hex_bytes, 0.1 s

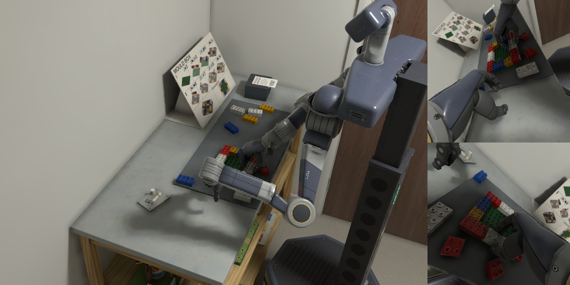R 177 1229 1416, -1 100 0, -92 -1 38, 26, tips 15 27 124, 23 68 125, 7 68 125, -10 43 56, -22 42 51. L 45 1190 1225, 0 100 0, -7 0 -100, 40, tips 15 -20 124, 24 -74 126, 6 -74 125, -10 -41 66, -21 -39 59. Base. Camera 1269, 2 62 79, 100 -3 0

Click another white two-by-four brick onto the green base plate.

7FE7ED800800800800E32800800800800800800800800800800800800800800800800800800800800800952800800800800800800800800800800800800800800800800800800
